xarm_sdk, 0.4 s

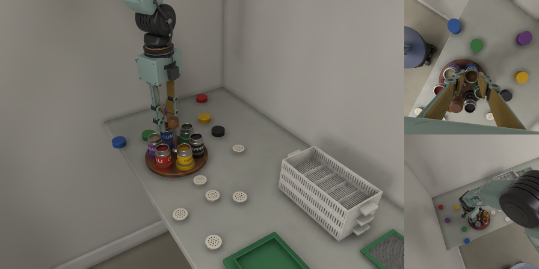R 757 294 110, -1 0 -100, 92 39 -1, 42. Camera 406 -578 694, 40 72 -57, 86 -50 -3
arm.set_servo_cartesian([756.6, 293.8, 110.0, -179.7, 0.0, 113.1])
arm.set_gripper_position(202)

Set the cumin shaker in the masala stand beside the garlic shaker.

arm.set_servo_cartesian([757.1, 293.8, 101.9, -179.9, 0.0, 113.1])
arm.set_gripper_position(156)
